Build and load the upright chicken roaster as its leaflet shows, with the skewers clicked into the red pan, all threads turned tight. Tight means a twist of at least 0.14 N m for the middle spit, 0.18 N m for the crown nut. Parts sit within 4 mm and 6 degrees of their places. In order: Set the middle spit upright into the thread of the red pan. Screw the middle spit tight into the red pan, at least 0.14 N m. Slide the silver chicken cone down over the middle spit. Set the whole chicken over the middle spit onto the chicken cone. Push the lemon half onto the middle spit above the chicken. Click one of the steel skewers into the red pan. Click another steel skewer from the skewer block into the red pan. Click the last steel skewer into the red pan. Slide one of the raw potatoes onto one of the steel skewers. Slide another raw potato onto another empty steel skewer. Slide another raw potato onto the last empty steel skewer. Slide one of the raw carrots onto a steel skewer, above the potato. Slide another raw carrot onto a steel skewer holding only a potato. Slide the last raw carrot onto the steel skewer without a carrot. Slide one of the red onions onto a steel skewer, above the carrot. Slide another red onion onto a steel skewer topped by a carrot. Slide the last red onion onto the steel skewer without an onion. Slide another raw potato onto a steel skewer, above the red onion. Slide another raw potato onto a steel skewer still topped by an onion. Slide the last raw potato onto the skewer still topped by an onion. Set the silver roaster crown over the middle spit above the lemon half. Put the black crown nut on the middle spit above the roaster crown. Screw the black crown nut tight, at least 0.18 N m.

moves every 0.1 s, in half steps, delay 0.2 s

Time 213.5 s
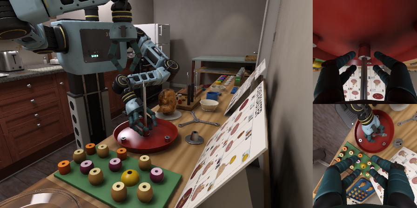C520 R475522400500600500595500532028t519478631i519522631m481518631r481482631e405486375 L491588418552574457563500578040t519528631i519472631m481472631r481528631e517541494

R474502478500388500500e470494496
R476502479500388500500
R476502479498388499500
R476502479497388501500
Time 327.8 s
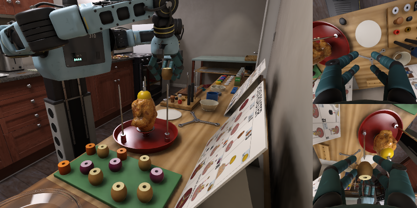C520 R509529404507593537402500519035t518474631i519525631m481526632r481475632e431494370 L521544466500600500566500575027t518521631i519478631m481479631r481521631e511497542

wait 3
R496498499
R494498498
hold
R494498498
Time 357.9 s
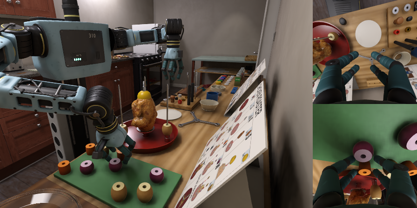C520 R469590375508593535403500524040t518472631i519528630m481527631r481473631e390519350 L520544466500600500566500575027t518521631i519478631m481479631r481521631e511497542

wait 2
Rt500504500i500495500m500497501r500503501
hold
Ri500496500
Rm500496500r500504500
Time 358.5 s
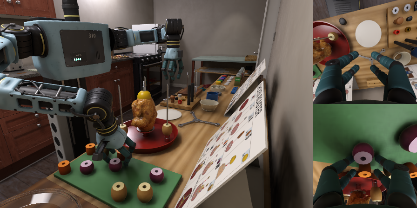C520 R469590375509593535403500524040t518472631i519528631m481528631r481472631e390519350 L520544466500600500566500575027t518521631i519478631m481479631r481521631e511497542

R497500501m500496500r500504500
Rm500496500r500504500
Rm500496500r500504500
Rm500496500r500504500
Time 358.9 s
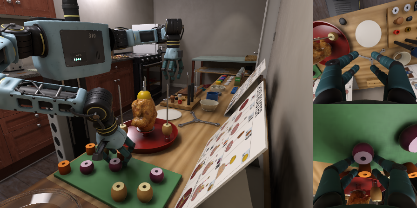C520 R469590375509593534403500524035t518474631i519526631m481524632r481476632e390519350 L520544466500600500566500575027t518521631i519478631m481479631r481521631e511497542

Rm500496500r500504500
Rm500495500r500505500
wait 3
R501464503
R506428506
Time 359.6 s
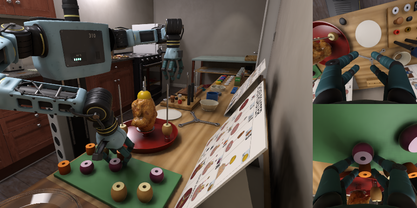C520 R469590375509593535403500524035t518474631i519526631m481521633r481478633e390519350 L520544466500600500566500575027t518521631i519478631m481479631r481521631e511497542

R522396516
R537384528501498498500e533460497
R554376540e556456503
R565372549
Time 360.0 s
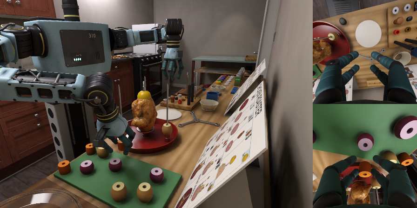C520 R472576377509593534403501524035t518474631i519526631m481521633r481478633e391515349 L520544466500600500566500575027t518521631i519478631m481479631r481521631e511497542

R572370553500498500500
R574370556500496500500
R574370556
R574370556e591442543 Le501500496
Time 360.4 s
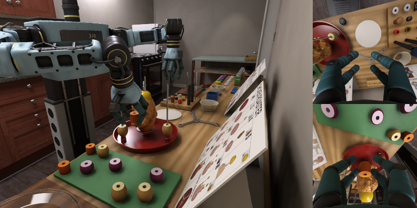C520 R484554385508594534403500522035t518474631i519526631m481521633r481478633e404507351 L521544466500600500566500575027t518521631i519478631m481479631r481521631e511497542

R580378560502498501500e594438557
R585392564e598440571
R582426563501498498500e588456574
R572460555501498498500
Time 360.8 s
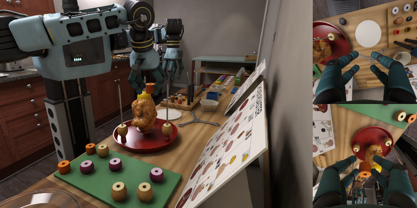C520 R498533395507593535402499521035t518474631i519526631m481521633r481478633e420497360 L520544466500600500566500575027t518521631i519478631m481479631r481521631e511497542

R550486539
R528496523
hold
hold
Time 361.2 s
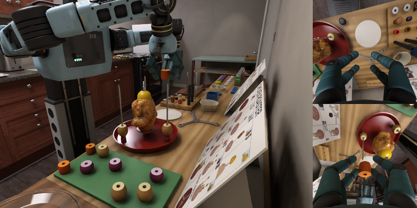C520 R508528403507593536402499520035t518474631i519526631m481521633r481478633e431493370 L521544466500600500566500575027t518521631i519478631m481479631r481521631e511497542

hold
R498500499
hold
hold
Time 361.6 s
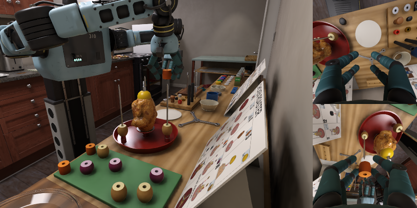C520 R509528404507593536402500520035t518474631i519526631m481521633r481478633e431493370 L520544466500600500566500575027t518521631i519478631m481479631r481521631e511497542

hold
hold
hold
R494498498
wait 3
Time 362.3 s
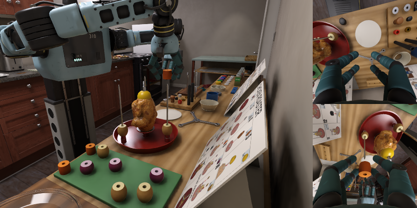C520 R509528404507593536402500520035t518474631i519526631m481521633r481478633e431493370 L521544466500600500566500575027t518521631i519478631m481479631r481521631e511497542

hold
R497518497498498499500
R498536495
R498546495
R497544497
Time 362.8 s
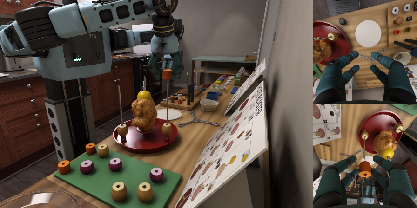C520 R509530403507593535402500519035t518474631i519526631m481521633r481478633e431495370 L521544466500600500566500575027t518521631i519478631m481479631r481521631e511497542

R496544499
R496550501503500499500
R496566501504500499500e496532494
R496582499507500498500e494542494
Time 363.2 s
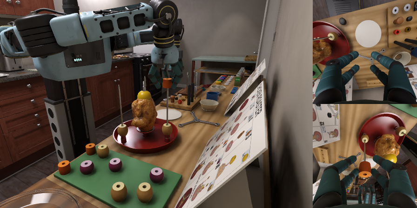C520 R509538403507593535402500519035t518474631i519526631m481521633r481478633e430499369 L521544466500600500566500575027t518521631i519478631m481479631r481521631e511497542

R496598499507500498500e491550495
R496608499507500498500e494552498
R496614499
R496612499
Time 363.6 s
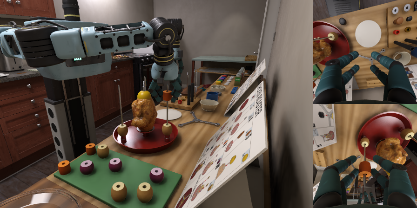C520 R509552403508592538402500519035t518474631i519526631m481521633r481478633e429507368 L521544466500600500566500575027t518521631i519478631m481479631r481521631e511497542

R496594501
R496570501
R496538499
R496516499
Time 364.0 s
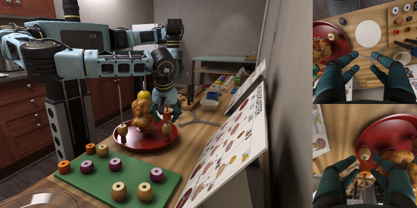C520 R509570403508591540402500519035t518474631i519526631m481521633r481478633e429515369 L521544466500600500566500575027t518521631i519478631m481479631r481521631e511497542

hold
hold
hold
Rm500498500r500502500
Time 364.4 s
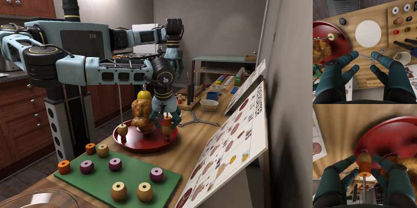C520 R509574403508591540402500519035t518474631i519526631m481521633r481478633e429516369 L521544466500600500566500575027t518521631i519478631m481479631r481521631e511497542

Rm500499500r500499500
Rt500498500i500502500m500502500r500498500
Rt500495500i500505500m500504500r500496500
Rt500497500i500503500m500505500r500496500
Rt500499500m500508499r500492499
Rt500501500m500505499r500495499
Rr500498499
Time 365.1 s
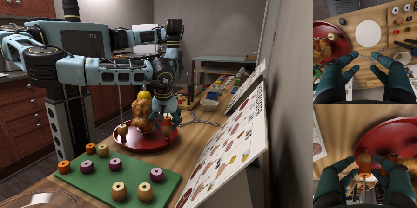C520 R509574403508591540402500519042t518471631i519529631m481526633r481474633e429516369 L521544466500600500566500575027t518521631i519478631m481479631r481521631e511497542

Rm500500499r500501499
hold
R488494485500502500500
R476488460500504500500
R449486441500510500500
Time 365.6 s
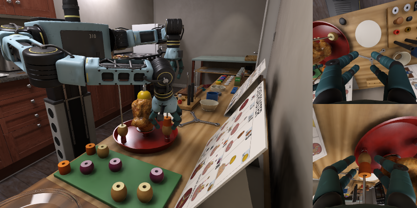C520 R509574402508591540402500519041t518472631i519529631m481529631r481471631e428516369 L521544466500600500566500575027t518521631i519478631m481479631r481521631e511497542

R414490442498518499500e412490426
R380496455497528501500
R358502471497534501500
R346506479499538502500
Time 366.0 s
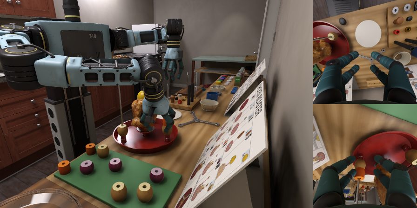C520 R497572393512592537404501529041t518472631i519529631m481529631r481471631e415514358 L521544466500600500566500575027t518521631i519478631m481479631r481521631e511497542

R343508482499538502500
R342506484499538504500
R344508485501538504500
R346508486501538504500
